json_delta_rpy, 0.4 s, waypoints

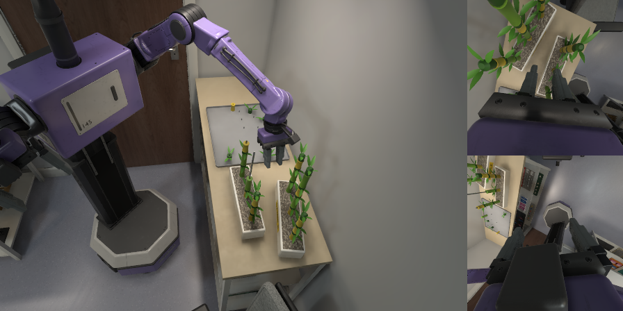R 401 -292 526, 14 26 -95, -17 -94 -28, 94. L 660 226 289, 23 -16 -96, -57 -82 0, 31. Base. Camera 856 -340 1014, -33 54 -77, 81 59 6

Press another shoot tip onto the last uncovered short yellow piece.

{"right": {"position": {"x": 0.5, "y": -0.2, "z": -0.3}}, "left": {"position": {"x": -54.6, "y": 147.3, "z": -38.1}, "rotation": {"roll": 1.4, "pitch": 1.7, "yaw": 13.3}}, "base": {"forward": 0.2, "left": 0.0, "turn_left": 0.0}}
